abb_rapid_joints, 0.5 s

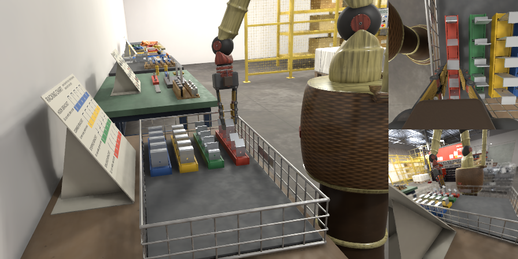R joints 5 9 48 98 17 30 -135, 469 1 131, -7 15 -99, 91 41 0, 30. Torso joints 290. Base. Camera 264 1210 500, 26 -91 -31, -97 -25 -6
MoveAbsJ [5.4,9.4,48.2,98.2,17.2,30.0,-134.7], vmax, fine, tool0;
g_MoveTo 30.0;
Set_torso [290.0];
Set_base [0.0,0.0,0.0];

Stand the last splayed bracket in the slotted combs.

MoveAbsJ [5.6,10.4,48.7,97.4,17.5,29.2,-135.4], vmax, fine, tool0;
g_MoveTo 0.0;
Set_base [0.0,0.1,0.0];
